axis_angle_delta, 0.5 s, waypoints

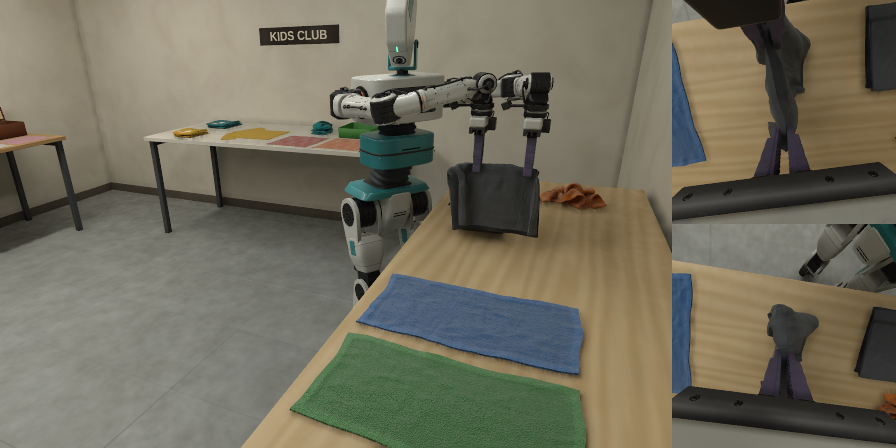R 484 11 1047, 0 0 -100, -62 79 0, 10. L 602 104 1047, 0 -1 -100, -62 78 0, 12. Base. Camera 1590 -1036 1436, -84 41 -36, 45 89 -3

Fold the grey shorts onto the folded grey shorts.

right position: -1.0 -0.4 4.6; rotation: -0.72 0.56 0.40 0.1; gripper: 0.6
left position: -1.0 -0.4 4.5; gripper: 0.7
base: 0.0 0.0 0.0
